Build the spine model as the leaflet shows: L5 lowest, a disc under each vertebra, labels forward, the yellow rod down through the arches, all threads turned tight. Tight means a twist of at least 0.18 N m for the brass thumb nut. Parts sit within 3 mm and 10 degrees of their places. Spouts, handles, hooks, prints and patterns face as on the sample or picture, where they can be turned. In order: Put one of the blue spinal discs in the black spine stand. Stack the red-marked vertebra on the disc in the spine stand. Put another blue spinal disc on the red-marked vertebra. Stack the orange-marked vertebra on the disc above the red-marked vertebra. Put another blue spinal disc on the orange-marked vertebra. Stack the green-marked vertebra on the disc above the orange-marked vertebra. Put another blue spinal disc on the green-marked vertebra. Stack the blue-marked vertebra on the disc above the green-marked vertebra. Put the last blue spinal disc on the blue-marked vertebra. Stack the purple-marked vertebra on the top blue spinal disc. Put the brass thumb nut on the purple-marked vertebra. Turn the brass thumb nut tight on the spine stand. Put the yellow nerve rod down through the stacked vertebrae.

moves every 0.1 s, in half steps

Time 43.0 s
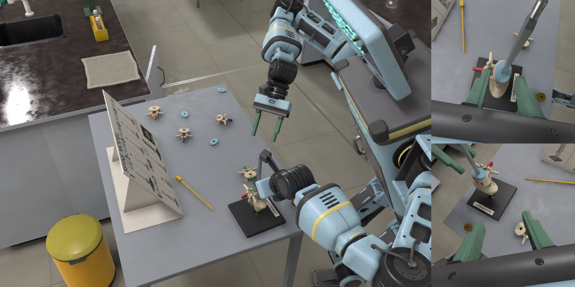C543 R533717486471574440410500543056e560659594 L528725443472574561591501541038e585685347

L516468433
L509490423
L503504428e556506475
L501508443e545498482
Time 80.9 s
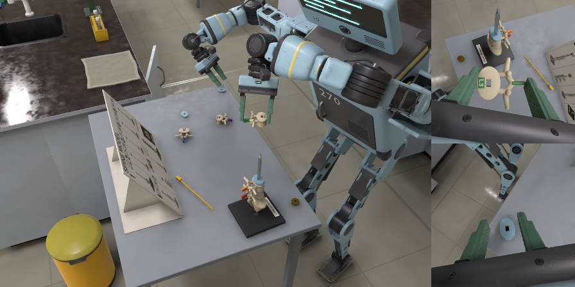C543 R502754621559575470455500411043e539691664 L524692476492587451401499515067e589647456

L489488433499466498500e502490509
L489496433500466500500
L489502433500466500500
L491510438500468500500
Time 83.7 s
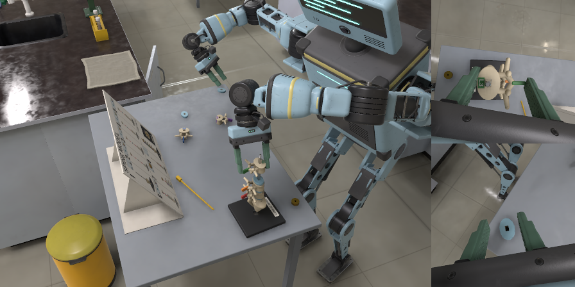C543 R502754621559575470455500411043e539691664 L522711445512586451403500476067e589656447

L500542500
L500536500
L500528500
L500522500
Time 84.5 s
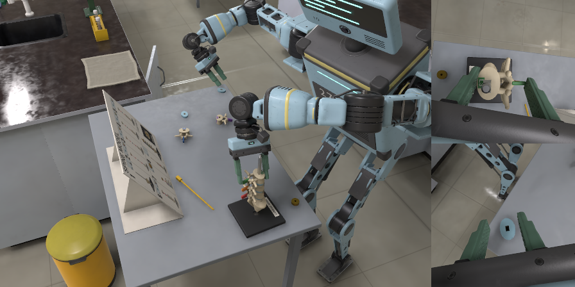C543 R502754621559575470455500411043e539691664 L522721445511586451403499476067e587661446

R502508499
R503516497
R503520497500502500500
R502518499
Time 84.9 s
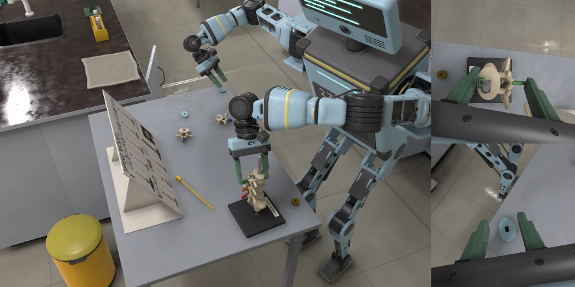C543 R503756620559575470454500411043e539691664 L522721445512586451403499476067e587661446

R502512499
R500506500
R499512498
R499522498
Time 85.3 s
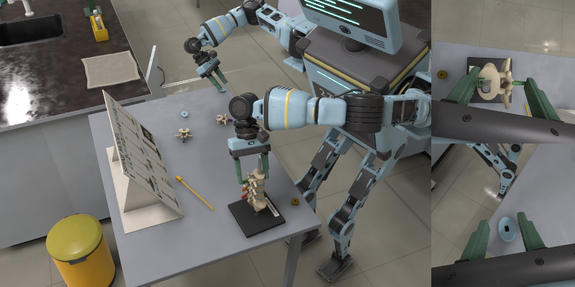C543 R503759620559575469454500411043e539691664 L522721445512586451403499476067e587661446

R499524498
R500518500
hold
R500502500
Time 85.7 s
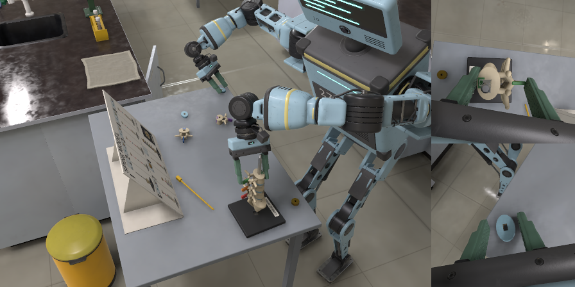C543 R503763620559574469454500411043e537691663 L522721445512586451403500476067e587661446

hold
hold
R499500498500500500460 L500508500503500500511
R499500498500500500460
R499500498500500500466
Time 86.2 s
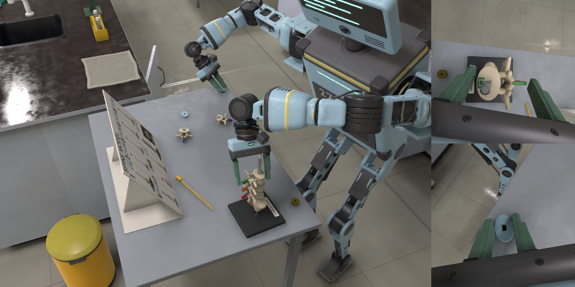C543 R503763620559575469454500411027e537692663 L522722445512587452403500476078e587661445

hold
R501490502 L498488507
R500472500 L496470517
R500456494500502500500 L494452527
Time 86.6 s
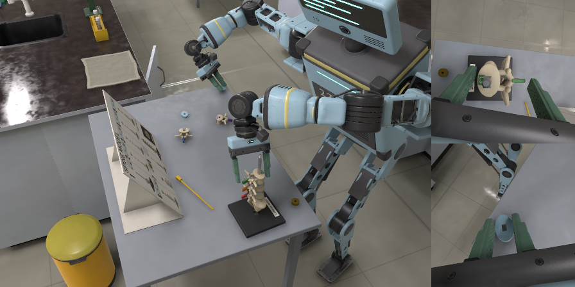C543 R503760620559575469454500411027e538691663 L522719446511587452403500476078e587660447

R503446482 L495436534
R507444459499506498500 L509430516
R510448430499510498500e501504502 L534430478e537452484
R513450409500512500500e495506497 L549440441500506500500
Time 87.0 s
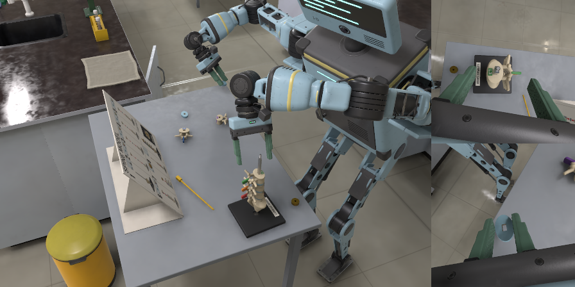C543 R504748611558575467450500414027e540691664 L524704449511587452403500476078e590652448

R515452399500512500500e485504492 L546452419500514500500
R515456399499512498500 L537464409500522500500
R514458400499512498500 L528468404499530498500
R514460397499512498500 L522470401499536498500
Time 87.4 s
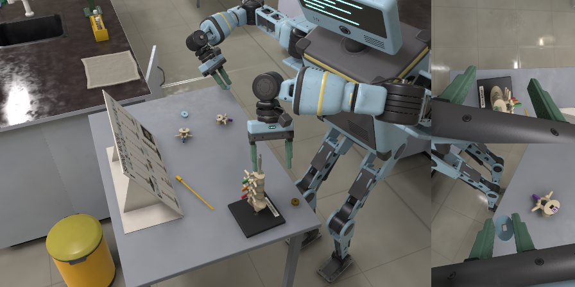C543 R508738589554575462442500418027e536691662 L533695429504587450400500492078e605647435

R515462396499512498500 L518472399498538501500
R515462396500512500500 L512474399498536501500
R515464399500512500500 L508478397500536500500
R514464400499512498500 L504482401500536500500
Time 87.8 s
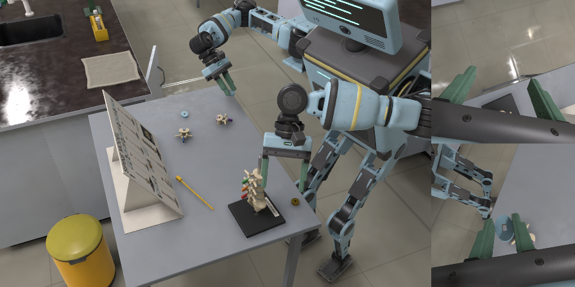C543 R511730566551575458435501424027e525690655 L536689407489587451402500521078e618649425

R514464397499512498500 L501484406498534501500
R514464397498512501500 L500486418498530501500
R514464397498512501500e444486442 L499490432500524500500
R514464397500514500500e446480435 L499494456499516498500
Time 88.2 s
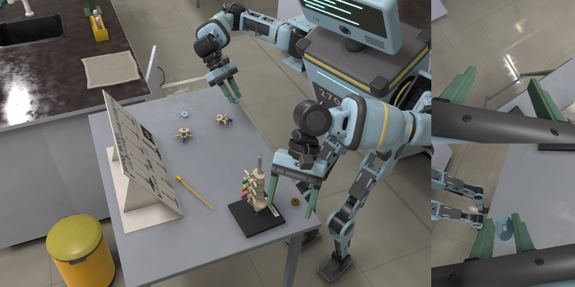C543 R515722544547575453429500430027e513688643 L536686389479587455409499542078e623653420

R514466397500514500500e448480428 L498498483
R515468399499512498500e453476425 L500500497
R514466397497512500500
R514466397498512501500
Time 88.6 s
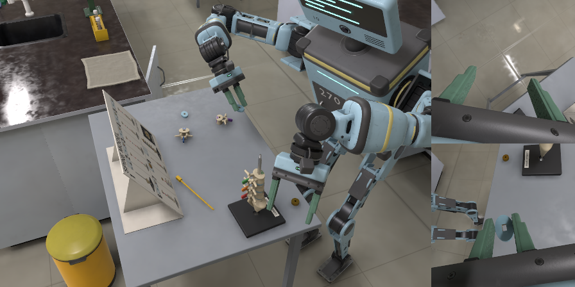C543 R518715521542575448422500437027e502683626 L536686386478586455411500545078e624653420

R514466397500512500500
R514464397500512500500
R515466396498512501500e479464406
R514466397498512501500e489460406
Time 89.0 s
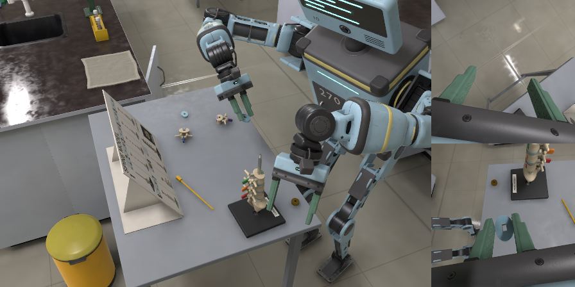C543 R522707498538575445417500444027e496676605 L536686386478587455410500545078e624653420

R514466397500514500500e496462408
R514466397500514500500e502464405 Le503494503
R512468399498512501500e509468404
R514464400498510501500e516466412
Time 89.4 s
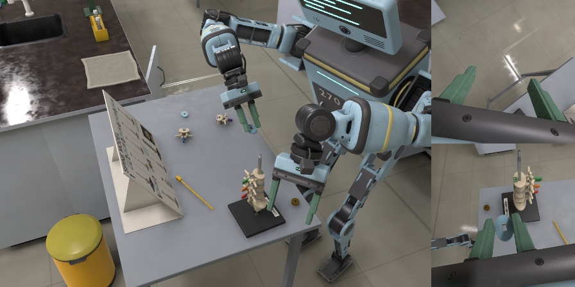C543 R525699475532575442412500452027e496668584 L536686386478586455410500545078e624652420

R513472409500512500500
R510474420498510501500
R507478435498508501500
R504484456
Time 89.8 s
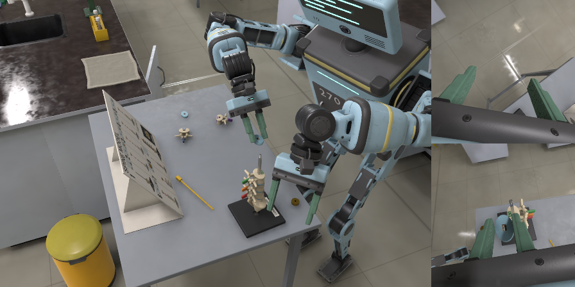C543 R528694457528575440409500458027e501663567 L536686386478587455410500545078e624652420

R503494482
R500500497499502498500
hold
R498500501500500500500
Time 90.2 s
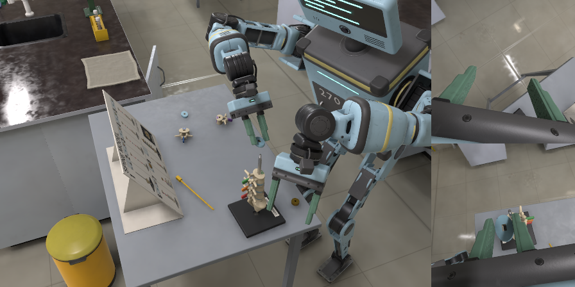C543 R528693455527574439408500460027e502663565 L536686386478587455410500545078e624652420

hold
R500500497
R501502483
R501502467
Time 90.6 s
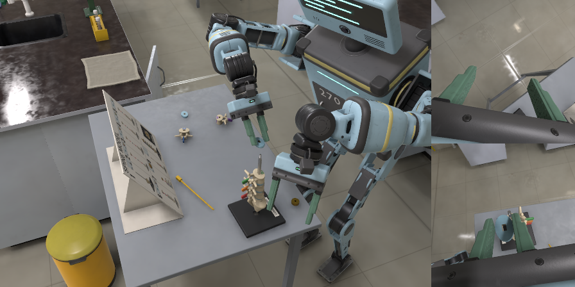C543 R528693453527574439409500459027e502663563 L536686386478587455410500545078e624652420

R501502462
R501504465
R501506480
R500506494
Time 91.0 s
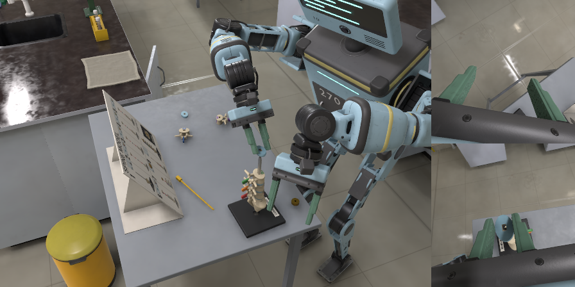C543 R528694446527575439409500459027e505664556 L536686386478587455410500545078e624652420

R498508501
R498512501
R500514500
R500514500
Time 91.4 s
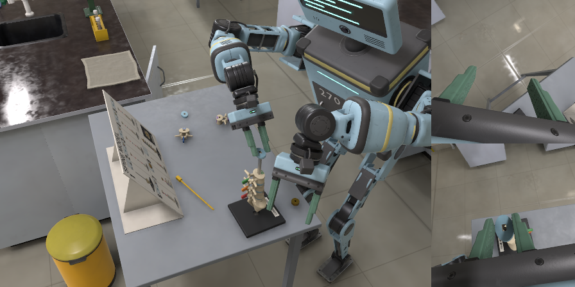C543 R528696447527574439409500460027e504665557 L536686386478587455410500545078e624652420

R500516500
R500518500
R500520500
R500520500
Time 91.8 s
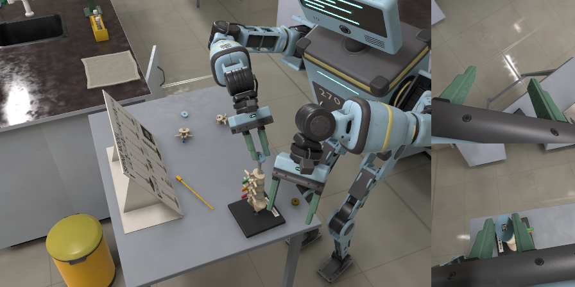C543 R528700447527574439409500460027e503667557 L536686386478587455410500545078e624652420

R500528500
R500536500
R498542501e494512502
R498542501
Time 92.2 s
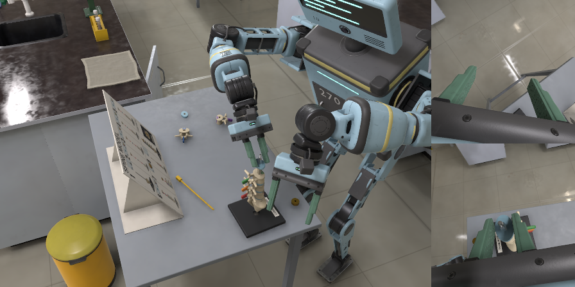C543 R528708447527574439409500460027e502670557 L536686386478587455410500545078e624652420

R500536500
R500530500
R500522500
R498516501
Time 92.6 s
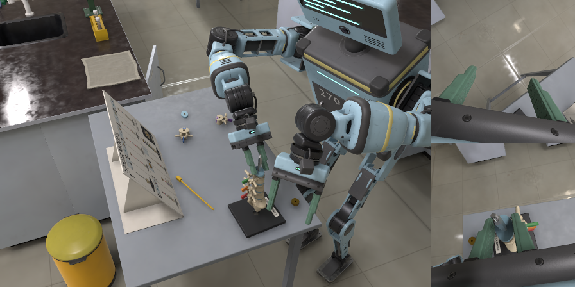C543 R528714447527574439409500460027e502673557 L536686386478587455410500545078e624652420

R498510501
hold
hold
R500506500500500500511
